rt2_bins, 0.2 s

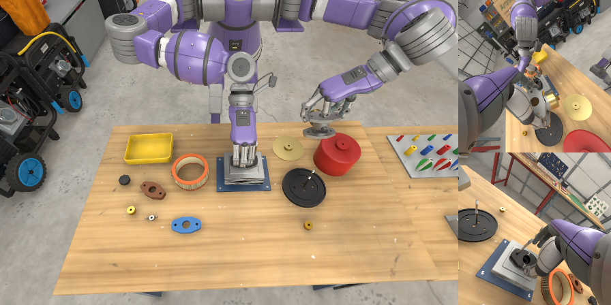R 572 4 126, 0 0 -100, 100 0 0, 56, tips 15 11 124, 21 82 125, 4 82 125, -13 82 121. L 548 194 243, 0 0 -100, -1 100 0, 76, tips 15 -3 124, 23 -95 127, 6 -93 126, -10 -43 56. Base. Camera 939 -57 631, -59 2 -81, 3 100 1

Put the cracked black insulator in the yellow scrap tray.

0 128 128 108 128 128 128 106 128 128 128 128 128 128 128 128 128 128 128 128 128 128 128 128 128 128 93 128 128 128 128 128 128 128 128 128 128 128 128 128 128 128
